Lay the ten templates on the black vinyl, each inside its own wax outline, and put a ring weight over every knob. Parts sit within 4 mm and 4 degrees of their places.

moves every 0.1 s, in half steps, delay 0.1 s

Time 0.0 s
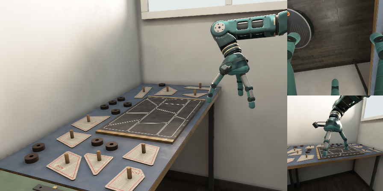C516 R576571477500600500459500591148t500416653i573542653m427542653e628500467

hold
B504500505
B513500517
B526501535
R495502503 B539502552
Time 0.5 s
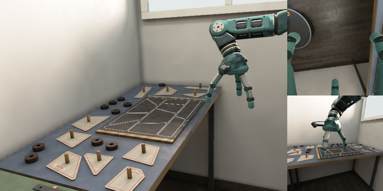C516 R574571476500600500457500590148t500416653i573542653m427542653e626500467

R493504504 B549503564
B554503569
R497504499 B554503571
B552503568
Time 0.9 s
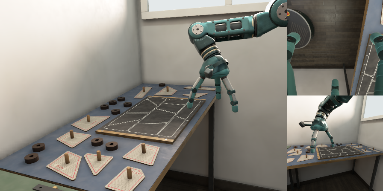C516 R554572468500600500441500581148t500416653i573542653m427542653e610500468

B545503561
B536502548
R503498501 B524501531
Re497494502 B511501512
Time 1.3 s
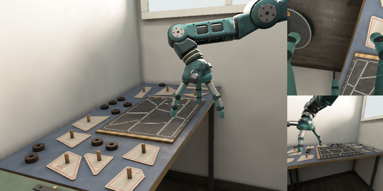C516 R539572456501600500429500570148t500416653i573542653m427542653e593500465

R504496502 B506501504
B510501504
B521501509
R495504503 B531501513
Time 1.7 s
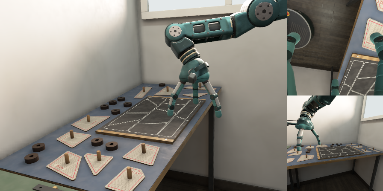C516 R538571456500600500427500569148t500416653i573542653m427542653e589499466

B540501516
B547501519
B554501522
R503498498 B560502526
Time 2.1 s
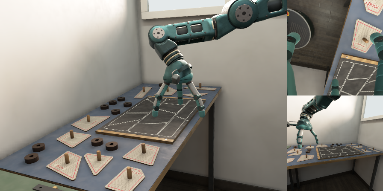C516 R523572460500600500424500565148t500416653i573542653m427542653e577499472

B565502529
B569502530
B573502530
B574502533
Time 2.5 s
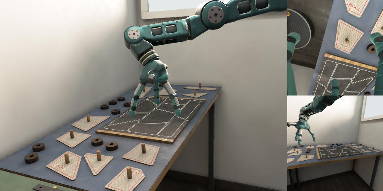C516 R506571463500600500419500559148t500416653i573542653m427542653e556499480

B574503533
B574503533
B573503532
B570502529
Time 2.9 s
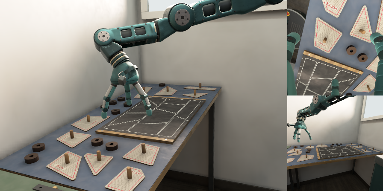C516 R480571466500600500413500550148t500416653i573542653m427542653e530499487

B566502528
R500500500 B561502526
B555502524
B548501520
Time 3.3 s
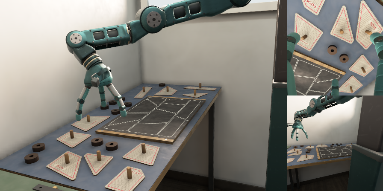C516 R458572466500600500409500542148t500416653i573542653m427542653e507499491

B540501516
R503498501e501508502 B532501513
B524501509
B515500504
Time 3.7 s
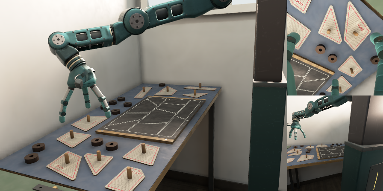C516 R446572465501600500407500538148t500416653i573542653m427542653e492500493

hold
hold
hold
hold
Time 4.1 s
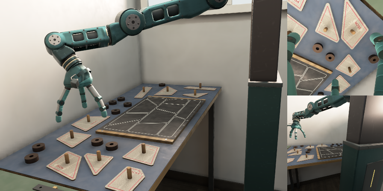C516 R444571466500600500407500538148t500416653i573542653m427542653e489500494

hold
hold
hold
hold
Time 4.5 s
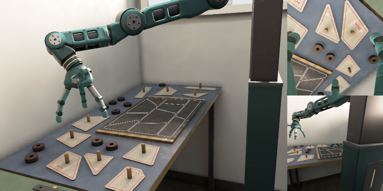C516 R444572466500600500407500537148t500416653i573542653m427542653e489500494

hold
R502502499500506500500t500506500i495497500m505497500
R499508498500512500500t500512500i490494500m510494500e504524502
R500518496502526499500t500511500i490494500m510494500e511546507
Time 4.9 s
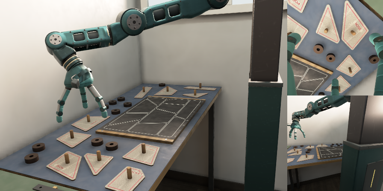C516 R445572465500600500408500540144t500419653i570540653m430540653e489500494

R500526493502540499500t500509500i491495500m509495500
R501532490502554499500t500506500i491495500m509495500
R501536490500562500500t500505500i491495500m509495500
R504538491500568500500t500505500i491495500m509495500
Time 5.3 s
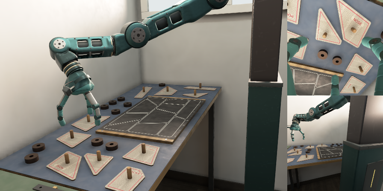C516 R444577464501600501424500565117t500432653i557533653m443533653e492511495

R507538493500568500500t500507500i491495500m509495500
R510536494501568502500t500508500i491495500m510495500
R513534494501568502500t500508500i490494500m510494500
R516534495501568502500t500508500i490494500m510494500
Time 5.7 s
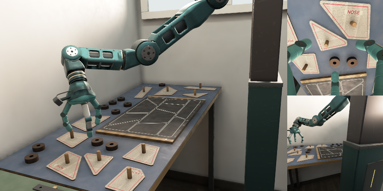C516 R446584462502600501458499591098t500439653i548528653m452528653e500528499

R516532495501568502500t500508500i490494500m510494500
R518532496501568502500t500508500i490494500m511494500
R518532496499568503500t500509500i489494500m511494500
R520532497498568501500t500512500i495497500m505497500
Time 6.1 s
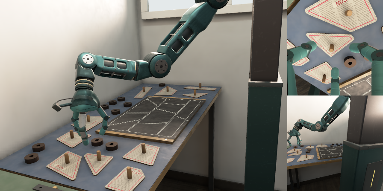C516 R449591461501600502512498599070t500450653i535520653m466520653e510541501

R520532497498568501500t500512500i495497500m505497500
R518530498499562503500t500513500
R513528499499554503500t500506498i489494497m510494497
R509520499498538501500t500502500i499499500m501500500
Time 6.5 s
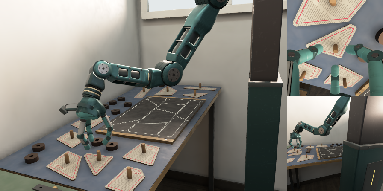C516 R453598461500600500554500584050t500465653i529517653m472516653e521550502

R504514500498524501500t500502500
Ri504502501m496502501
hold
R500500500500500500500
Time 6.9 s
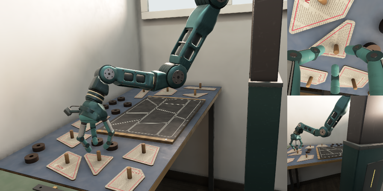C516 R454600460500600499566501575047t500467653i527516653m473516653e525552502

hold
R503502501t500503500i497498500m503498500
R504514502502500499500t500508500i492496500m508496500
R505528504t500512500i489494500m511494500
R505540504t500512500i489494500m511494500
R503542505t500512500i489494500m511494500
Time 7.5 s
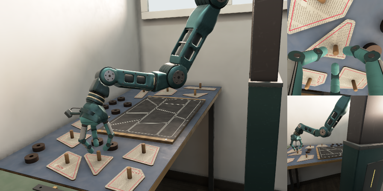C516 R454603461500600500566500575033t500475653i522513653m478513653e525552502

R502532503t500503499i495497498m505497498
R501518502t500512494i484491491m516491491
Rt500521488i474485482m526485482
Rt500526485i469482476m531482476
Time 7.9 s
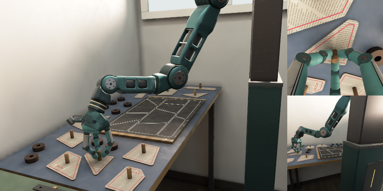C516 R455609461500600500566500575013t500485652i513507652m487507652e526553502

R500498500
R500494500
R498482504
R496468509
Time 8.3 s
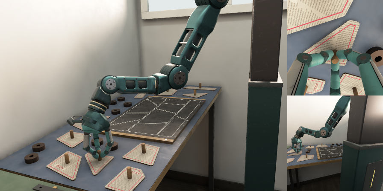C516 R455609461500600500566500575007t500487651i510506651m490506651e526553502

R492442524
R489422540
R490412560
R496418576500502500500
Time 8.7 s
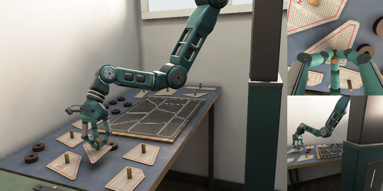C516 R454601465500600500566500575007t500488651i510506651m490506651e525553504

R501434592
R505450603501502497500
R510468610501502497500
R512480613
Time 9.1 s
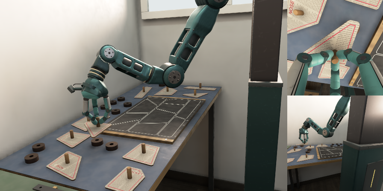C516 R453585484500600500567500574007t500488651i510506651m490506651e524554511

R516492615501502497500
R517498614501504497500
R522504614
R524506614502502499500
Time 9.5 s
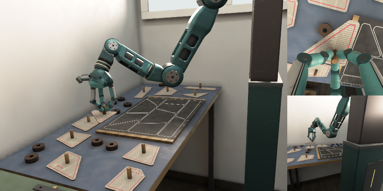C516 R456582507501600499569500573007t500488651i510506651m490506651e526555521

R524508614502502499500
R524508614501504497500
R527510611499504498500
R530510611500504500500
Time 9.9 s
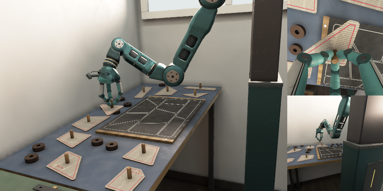C516 R461583530501600499570499571007t500488651i510506651m490506651e529557530

R532510612502504499500
R532508612502504499500
R533508609499504498500
R536508610
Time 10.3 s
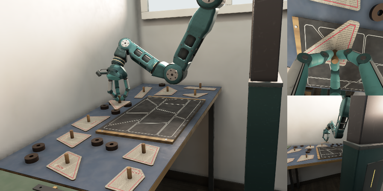C516 R467585550502600499572499570007t500488651i510506651m490506651e532557539

R537508609500504500500
R540508609500504500500
R543508607500504500500
R546506608500504500500
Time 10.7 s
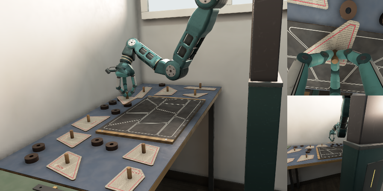C516 R475587576502600498574500567007t500488651i510506651m490506651e534554550

R547506605500504500500
R550506606498504501500
R553506604497504499500
R557504599
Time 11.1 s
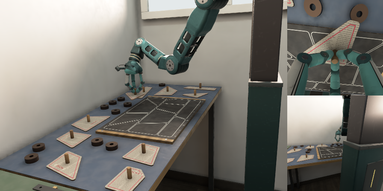C516 R485589598501600496576502565007t500488651i510506651m490506651e537550561

R562506598500502500500
R567508592
R575516585500500500500
R578522572501496502500
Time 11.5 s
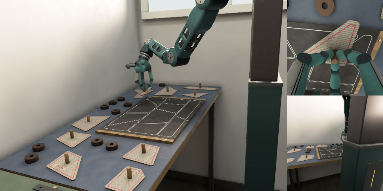C516 R498590618501600495577503564007t500488651i510506651m490506651e541543574

R575536548504492502500
R565546521507488500500
R547544499509486499500
R527534490509486499500
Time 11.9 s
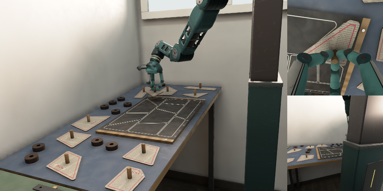C516 R513597628500600497573502568007t500488651i510506651m490506651e547540580

R511518491
hold
R500500500
hold
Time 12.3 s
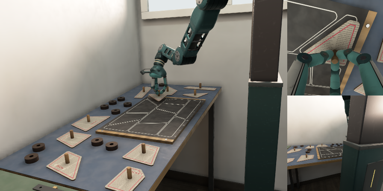C516 R516602627500600501569500572007t500488651i510506651m490506651e549544577

R497500499
R493504500
R490510499
R492516498
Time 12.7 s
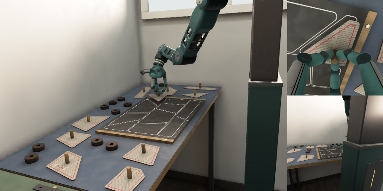C516 R516602627500600501569499572007t500488651i510506651m490506651e549543577

R496520500
R500520500
R500512500
R500506500
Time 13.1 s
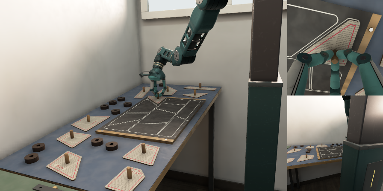C516 R515606627500600500569500572007t500488651i510506651m490506651e548543577

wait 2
Rt500519489i477487483m523487483
R500504500t500507497i491495496m509495496
Rt500499500i501500500m499500500
Rt500499500
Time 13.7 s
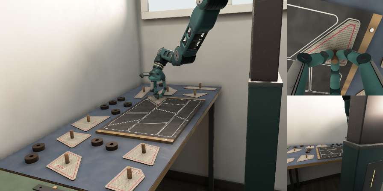C516 R515606627500600501569500572008t500487651i510506651m490506651e548543577

Rt500498499i501501499m499501499
R499502498i501501500m499501500
R500490500t500494500i505503500m495503500
R500474500t500487501i513507501m487507501
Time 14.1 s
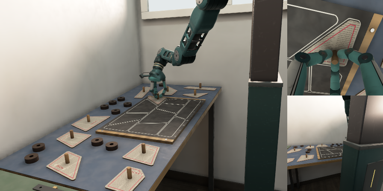C516 R515607627500600501569499572013t500484651i513507651m488507651e548543577

R498462504500504500500t500485501i514508501m485508501
R495456510498510501500t500489501
R494452525498518501500
R503450538501524502500
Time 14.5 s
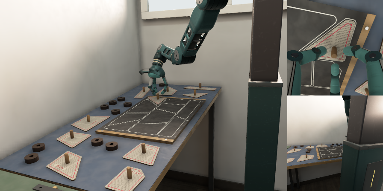C516 R514600628500600500571500570043t500470652i525515652m474515652e548543578

R523462545501526502500i501501500
R548480546499528503500
R573496544500530500500
R590506543500530500500
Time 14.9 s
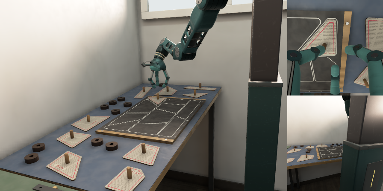C516 R518593636499600500583501556048t500468652i528516652m472516652e551539583

R600512536500530500500
R606510530500530500500
R607508525501530497500
R608504522501530497500
